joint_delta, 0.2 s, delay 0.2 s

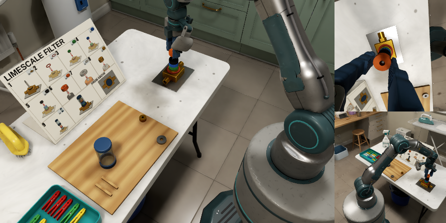R joints 5 39 88 0 53 -80, 639 -55 138, -1 0 -100, -96 27 1, 38. Torso joints 106. Base. Camera -48 597 876, 49 -43 -76, -66 -75 0

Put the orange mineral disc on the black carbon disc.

R500519510500471500494 B500500500
